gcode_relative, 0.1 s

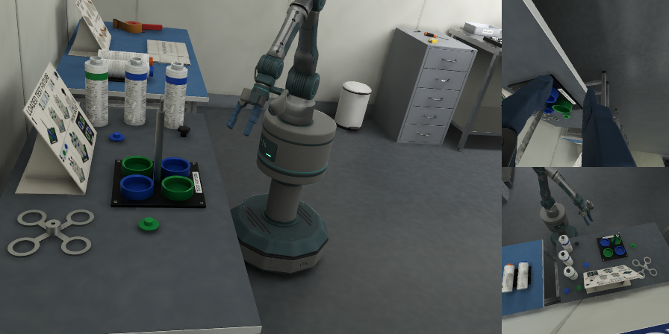R 491 327 887, 44 31 -84, -58 82 0, 54. Base. Camera 1298 1636 1584, -48 -74 -48, -87 47 15

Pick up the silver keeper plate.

G91 G1 X-0.1 Y0.3 Z-0.1
M100 (base) 9.2 23.5 0.0
